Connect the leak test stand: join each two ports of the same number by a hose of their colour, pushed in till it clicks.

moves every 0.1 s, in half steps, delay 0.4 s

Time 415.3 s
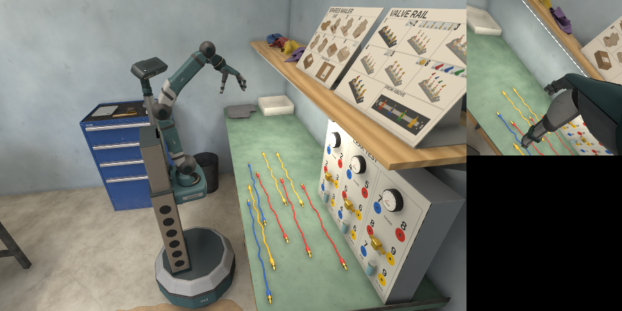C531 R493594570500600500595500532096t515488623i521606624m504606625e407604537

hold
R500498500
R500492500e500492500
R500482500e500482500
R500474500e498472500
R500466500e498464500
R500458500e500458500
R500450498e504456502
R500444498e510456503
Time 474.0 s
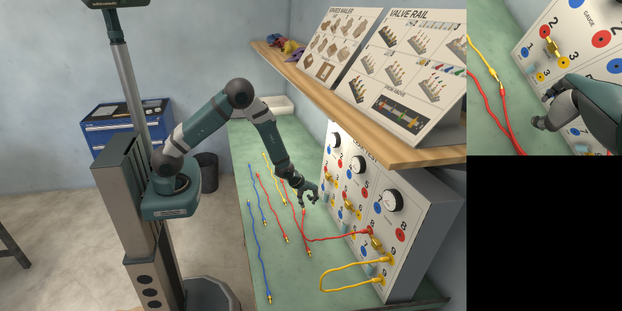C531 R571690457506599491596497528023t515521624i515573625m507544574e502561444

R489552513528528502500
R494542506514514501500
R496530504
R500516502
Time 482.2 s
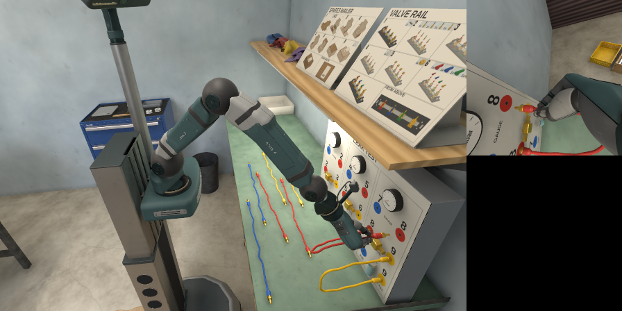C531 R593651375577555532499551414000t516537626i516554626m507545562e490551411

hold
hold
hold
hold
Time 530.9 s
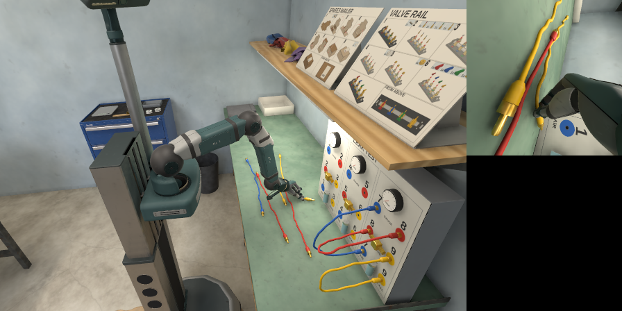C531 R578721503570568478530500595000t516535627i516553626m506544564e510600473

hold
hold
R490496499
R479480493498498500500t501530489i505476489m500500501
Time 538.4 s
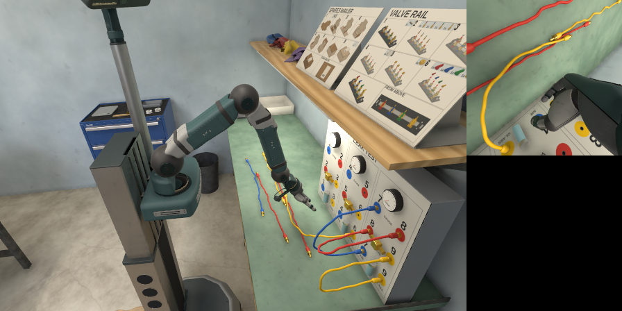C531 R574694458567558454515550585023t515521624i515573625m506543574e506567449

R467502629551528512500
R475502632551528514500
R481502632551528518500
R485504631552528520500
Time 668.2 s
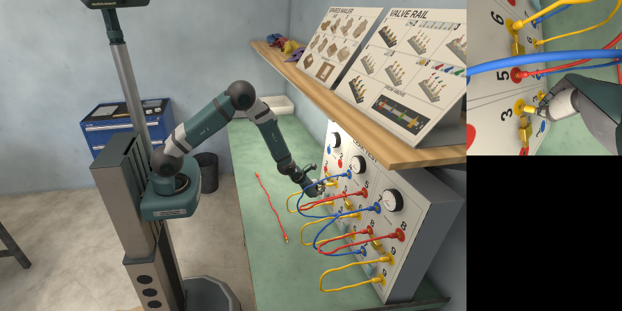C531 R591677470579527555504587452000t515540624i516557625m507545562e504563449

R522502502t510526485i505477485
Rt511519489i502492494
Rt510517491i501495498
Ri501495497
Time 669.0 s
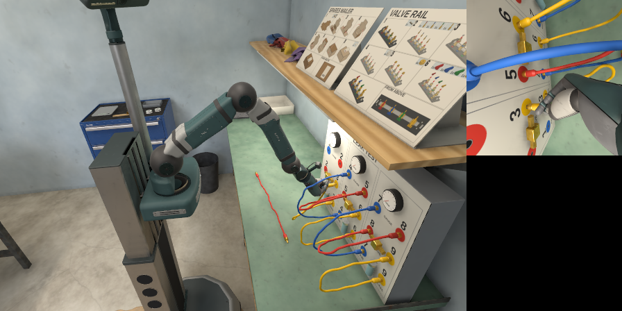C531 R595676471580526554504588452000t508557616i521533614m507547562e505565449

hold
hold
R500508496t508516491
R494508496t506510495i500500499m500498501
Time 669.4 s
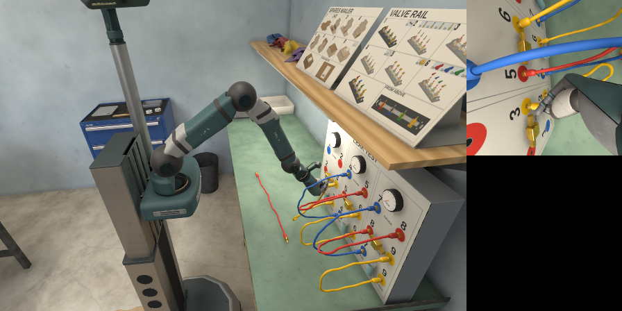C531 R595676471580527554504588452000t509558616i520532614m506547563e504564449

R496508496t502491503i497516507m500499503
Rt505473507i495532511m500498506
Rt505469507i495534511m500497509
Rt506466507m500498509
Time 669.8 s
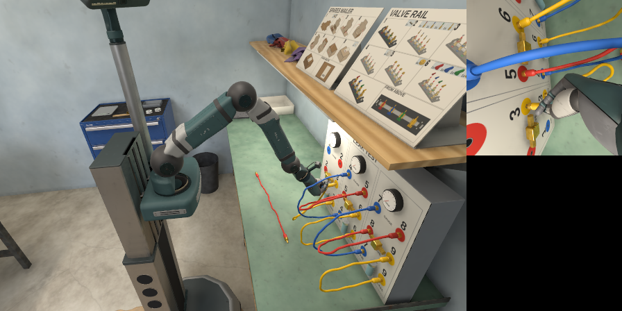C531 R594676471580526554504588452000t510558616i520532614m506547563e504564449

R500504502t507477504m500500507
R500508502500500502500t502494501i497519504m500500505
R496512502498500506500t500502500i497520504m500501504
R490516503499500510500i497523504
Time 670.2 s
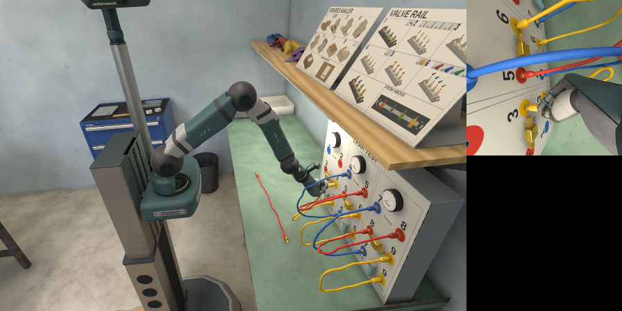C531 R594676470580526554504588452000t508543620i518550621m506544569e504564449

R490518501499500510500i497524504
R488518501499500510500i496525503
Ri496527503m500500499
Ri495529503m500500498
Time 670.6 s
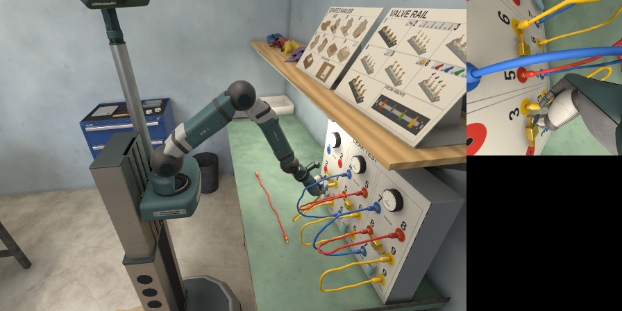C531 R593675471580526554504588452012t515522625i517556622m506543575e503563449

Ri495530503
Ri495532502m500500498
Ri495534502
Ri494535501
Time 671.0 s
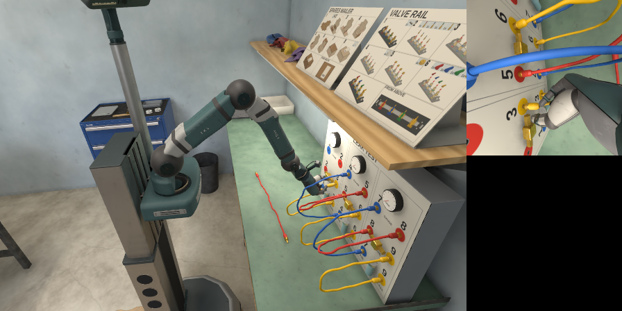C531 R593676471579530554499587452012t515524625i517559623m506544577e503563449

Ri494536500
Ri494537500
Ri494537499
Ri494538499
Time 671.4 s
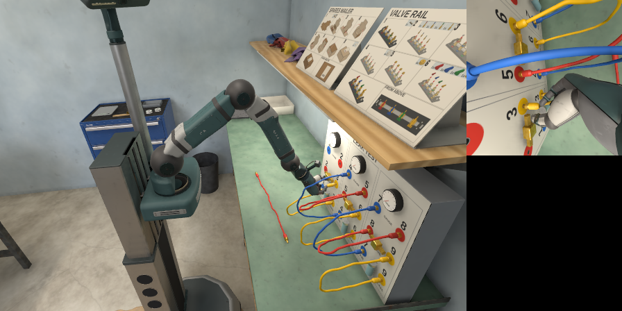C531 R592676471579530554500588452013t515524625i516561624m506544575e503563449

Ri494538499
Ri494538499
Ri494539499
Ri494539498
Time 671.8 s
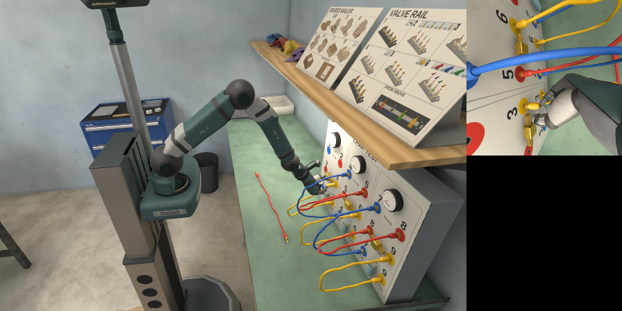C531 R592675471579530554500588452014t515524625i516563624m506544575e503562449

hold
hold
hold
hold
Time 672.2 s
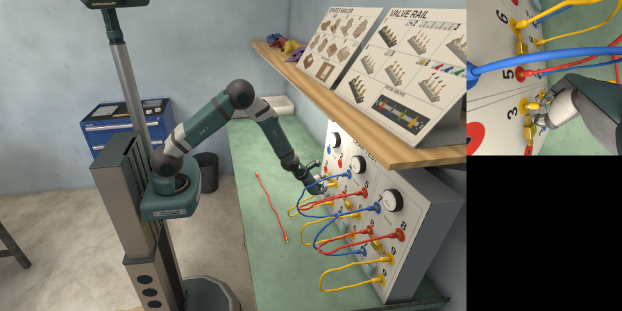C531 R592675471579530554500588452015t515524625i516565625m506544575e503562449

hold
Ri493538498
hold
hold
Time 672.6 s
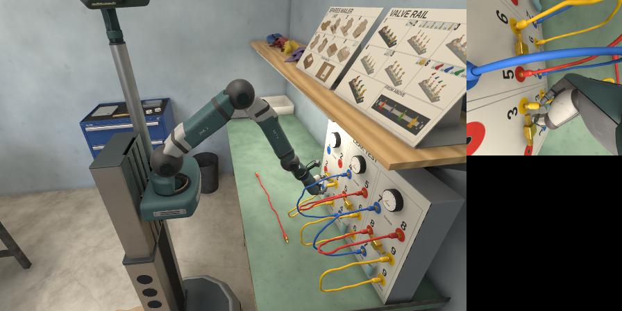C531 R592675471579530554500588452016t515524625i516566625m506544575e503562449

hold
Rt500503500i502488502
R496506500t500507500i504494502
R496510498i504494501
Ri502499500
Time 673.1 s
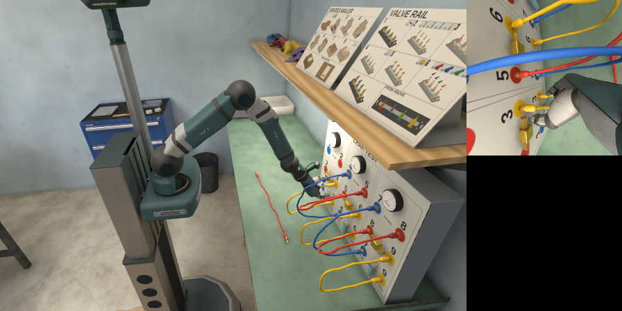C531 R592678471578532554498587451033t515524625i511601624m506544575e503563449

Rt500503500i501497500
Ri500496500
Rt500504500
Rt500504500i500497500
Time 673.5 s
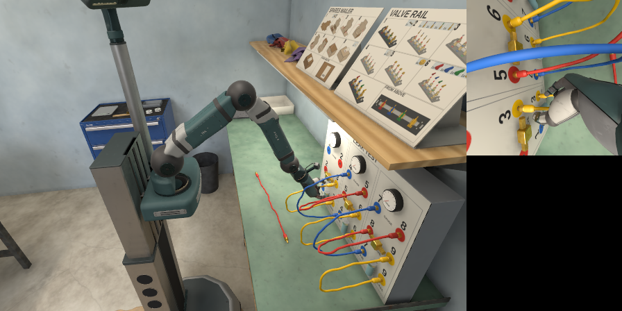C531 R591678471578532554498587451024t515530625i514594626m506544575e503564449

R500504500t500504500i500496500
Rt500505500
Ri500496500
Rt500506499i500496500
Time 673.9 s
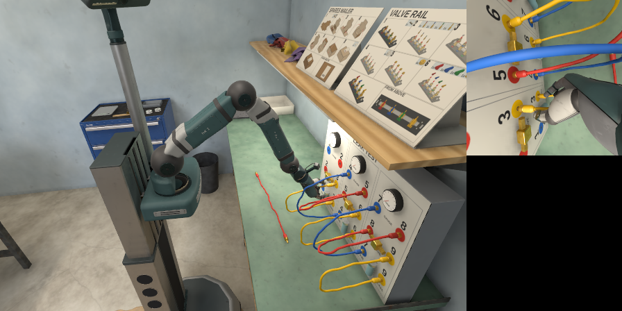C531 R591679471578532554498587451018t515534625i515590626m506544575e504564449

Rt500507499i500496500
R502500500t500508499i500496500
R504498500t500508499i500495500
R506496500t500502499i500495500
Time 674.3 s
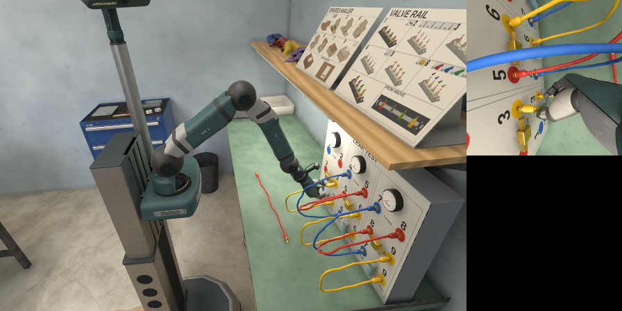C531 R591679471578532554498587451013t515537625i515585626m506544575e504564449

R510496501i500495500
R516498501i500494500
R520500501i501494500
R520502499i500494500
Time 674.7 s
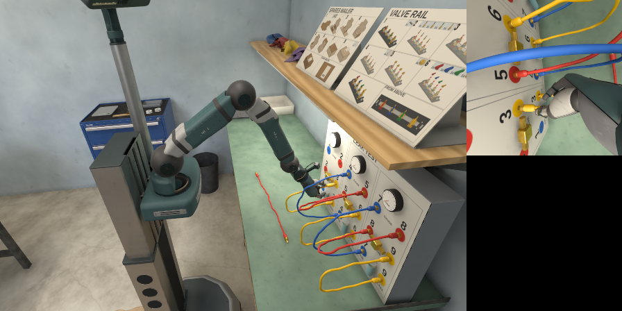C531 R591678471578532554498587451006t514541625i515580626m506544575e503563449

R518502499i500494500
R518502501500500500500i500494500
R518502501i500494500
Ri500494500
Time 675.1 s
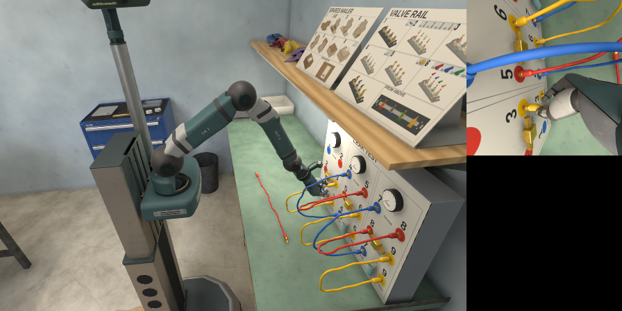C531 R594677471578532554498587451003t514540624i515573626m506544574e504564449

Ri500494500
Rt503520493i502483495m500500498
Rt506536482i506468485m500500497
Rt508548469i509458474m500500497
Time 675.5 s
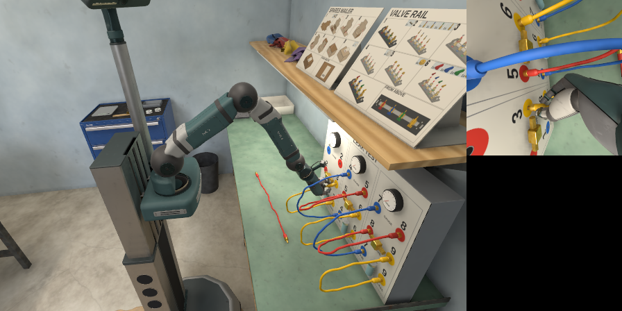C531 R597677471578532554498587451002t514538625i515566626m506544574e505565449

Rt506538479i506467483
Rt502513496i502489497m500500501
Rt501498500i499502500m500500502
Rt501496500i498505500
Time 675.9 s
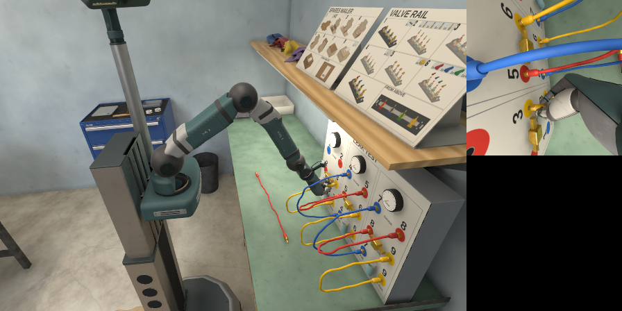C531 R597677471578532554498587451000t514539625i515563625m506544572e505565449

Rt500495500i498506500
Rt501489499i499507500
Rt502489499i500502500m500500501
Rt501494499i500496500
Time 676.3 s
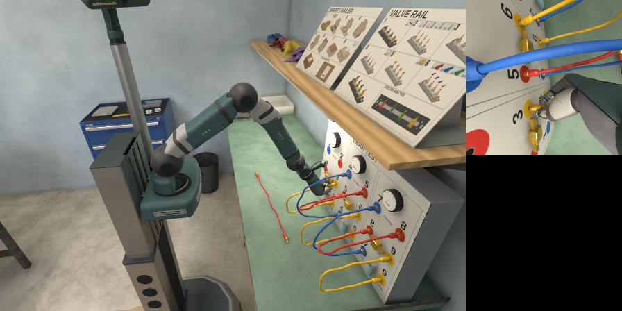C531 R597677471578532554498587451000t513538625i516563626m506544573e505565449

Rt501500500
Ri500496500
R498502500
R492502499
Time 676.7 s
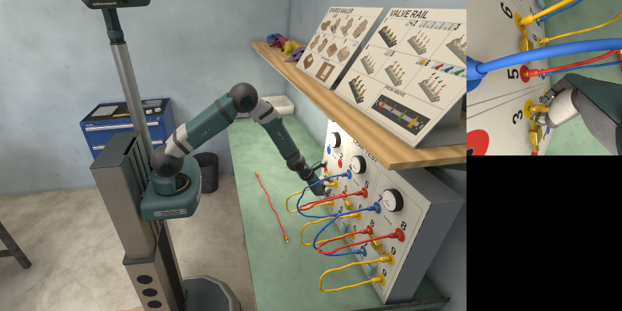C531 R597677471578532554498587451015t515527624i515570626m506544574e505565449

R482504497
R476504498
R474504498
R480504499
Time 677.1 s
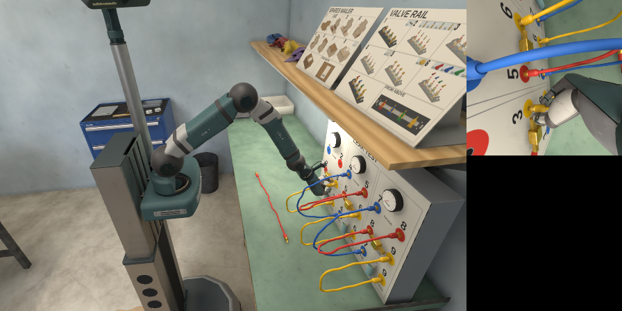C531 R597677471578532554498587451011t515528624i515565626m507544574e505565449

R486504499
R492504501
hold
hold
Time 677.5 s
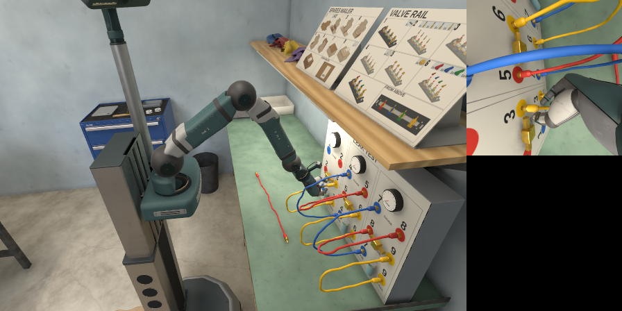C531 R592678471578532554498587451011t515528624i515565626m507544574e504564449

hold
Rm500499500
Rt500504500i500494500
R500504500
R500506500t500505500i501494500
Rt500504500i501494500
Rt500504500i501494500
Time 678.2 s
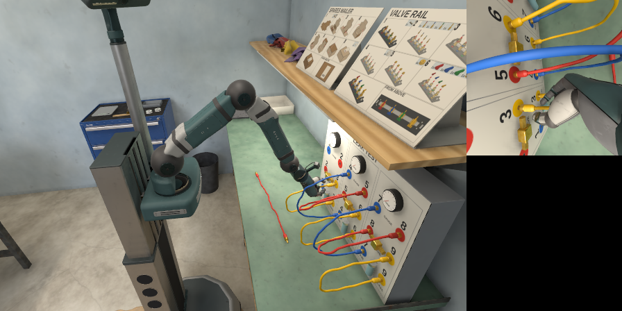C531 R591678471578532554498587451011t515528624i515565626m507544574e503563449

Rt500504500i501494500
Rt500505500i501493499
Rt500505500i501493498
Rt500507500i501493498
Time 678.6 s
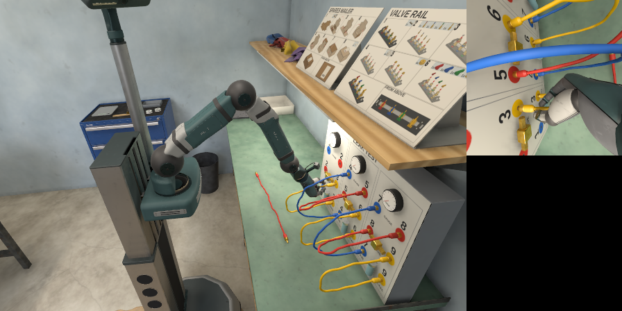C531 R591678471578532554498587451002t515533624i516558626m507543574e503563449

Rt501511496i502487495
R502502500t503529487i506468485m500500497
R504500500t506543474i510454470
R506498500t507547470i512451465m500500497
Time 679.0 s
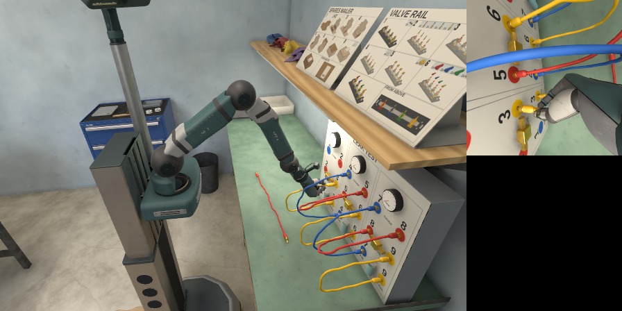C531 R591678471578532554498587451000t515535625i516555626m507543574e503563449

R512496501m500500497
R518498501m500500497
R522498500m500500497
R526498502m500500497
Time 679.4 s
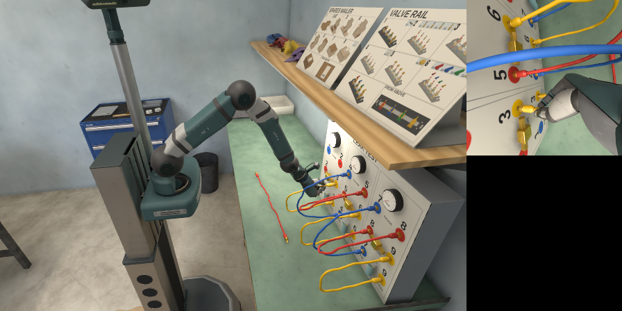C531 R591678471578532554498587451000t515537625i516554626m507543572e503563449

R528498502t507546471m500500497
R532498504m500500497
R534498504m500500497
R534498504m500501498
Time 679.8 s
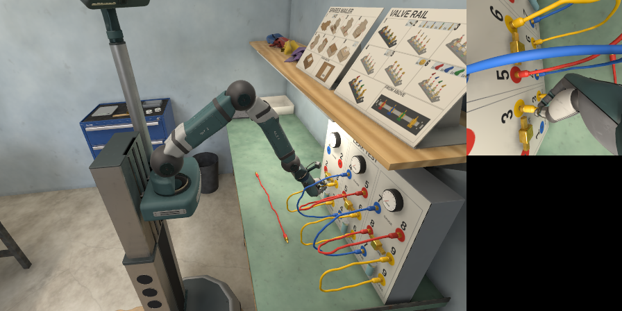C531 R592678471578533554497587451000t515538625i516554626m507543568e504563449

R528498502
Rm500501499
Rm500501499
hold
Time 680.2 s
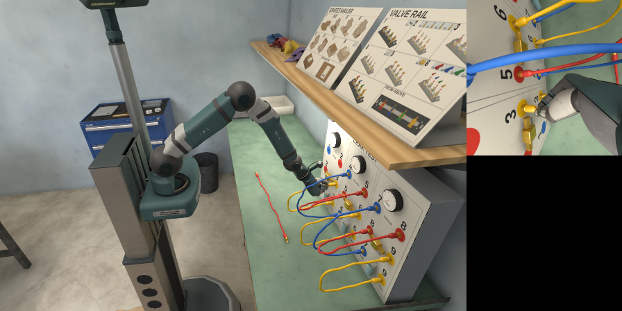C531 R594678471577533554497587451000t515538625i516555626m507543565e504564449

R522500502t506541476i510455471m500500501
R514500501t503520490i505477488m500499505
R508500499t500493499i500506498m500499509
R502498496t500484500i499518499m500501507
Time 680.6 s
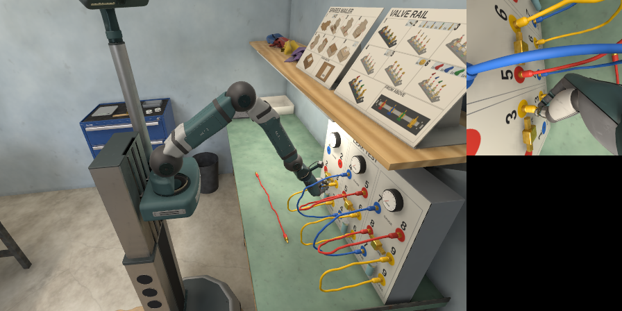C531 R594677471577534554497587450000t515538625i516555626m507545563e504564449

R483496491t500480501i499519499m500500502
R455496485t500485501m500500502
R422494480500502500500t500495500i500504500
R394494472m500499504
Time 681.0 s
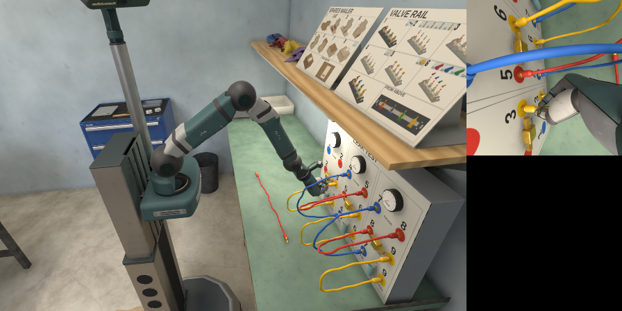C531 R594677471578533554498587451000t515537623i516557625m507544569e504564449

R381494466492492499500t500501500
R385494464478476496500t500501500
R401498467463458493500
R420500474451446493500
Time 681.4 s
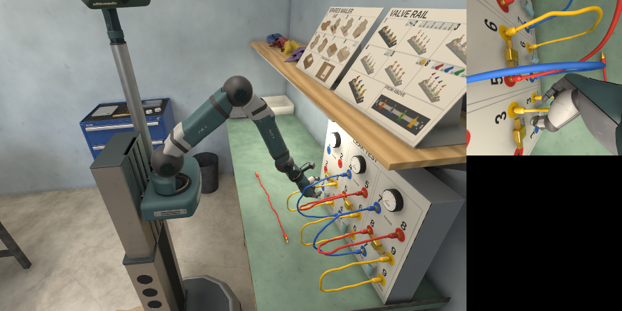C531 R583676467578532553497587451024t515520624i515574625m507544572e501559448

R434500477445440494500
R440500476445436492500
R442504476445436492500
R442510474445438494500
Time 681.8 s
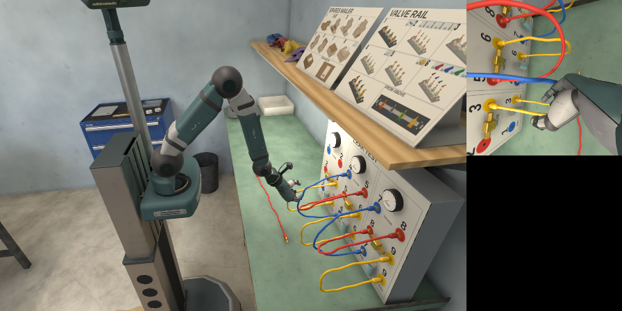C531 R562675461571538560508579440022t515521624i515573625m507543575e493551444

R452520471446438496500
R464534467444438496500
R481548465444436496500
R499558464444436498500
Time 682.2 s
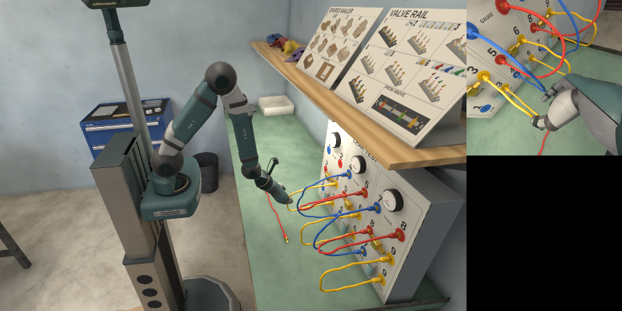C531 R546676456541563566547547425022t515521624i515573625m507543575e488547440

R510562465444436500500
R510562465446436500500
R506562470448436500500
R501562480450436500500
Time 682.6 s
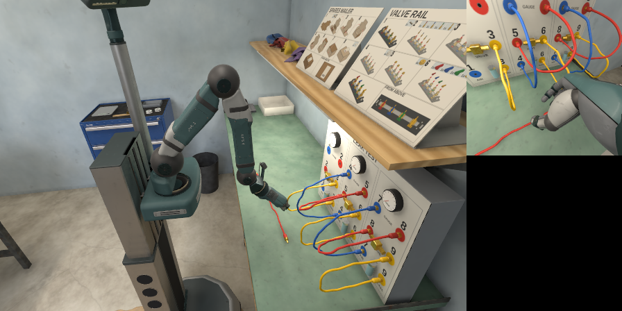C531 R539682449520583552575521438022t515521624i515573625m507543575e491548437

R499562490458442499500
R498558498468456498500
R496548500480472499500
R496538500
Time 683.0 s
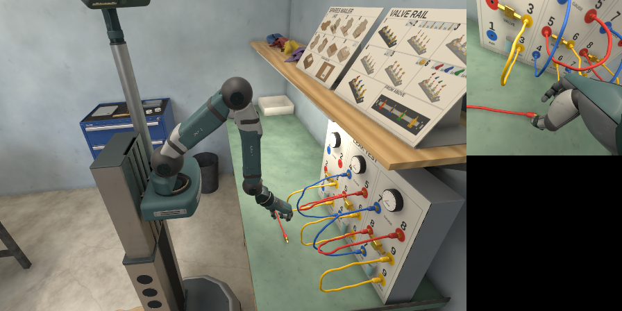C531 R540697441502599517598502478022t515521624i515573625m507543575e500557434

R498526500498496500500
hold
hold
hold
